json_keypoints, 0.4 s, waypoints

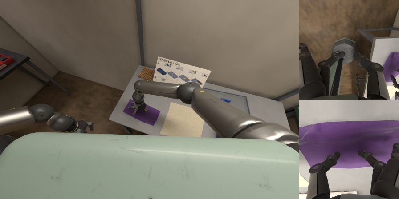R 439 84 32, 0 -1 -100, 37 93 -1, 46, tips 0 -33 145, 23 103 129, 0 31 146, -23 103 129. L 232 403 144, 1 -1 -100, 91 -42 1, 20, tips 0 20 145, 23 -101 130, 0 -18 147, -23 -102 129. Base. Camera 119 5 824, 47 1 -88, 3 -100 0
{"right": {"points": [438.4, 85.2, 152.2, 426.3, 53.7, 32.4, 451.0, 115.1, 32.1], "thumb": [0.0, -32.6, 144.7], "index": [23.0, 102.6, 128.8], "middle": [0.0, 31.3, 146.4], "ring": [-23.0, 103.1, 128.8]}, "left": {"points": [231.2, 404.0, 263.9, 250.1, 394.5, 144.1, 213.9, 411.4, 143.7], "thumb": [0.0, 19.7, 144.8], "index": [23.0, -101.4, 130.3], "middle": [0.0, -18.0, 146.7], "ring": [-23.0, -102.3, 129.1]}, "base": [0.0, 0.0, 0.000]}

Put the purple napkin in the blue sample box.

{"right": {"points": [437.0, 84.5, 134.7, 425.4, 53.4, 14.7, 449.9, 115.2, 14.8], "thumb": [0.0, -32.8, 144.7], "index": [23.0, 102.6, 128.7], "middle": [0.0, 31.4, 146.3], "ring": [-23.0, 103.0, 128.8]}, "left": {"points": [231.0, 404.2, 263.8, 250.2, 394.6, 144.1, 213.6, 411.6, 143.6], "thumb": [0.0, 20.2, 145.2], "index": [23.0, -102.5, 129.5], "middle": [0.0, -17.9, 146.7], "ring": [-23.0, -102.3, 129.0]}, "base": [0.1, 0.0, 0.000]}
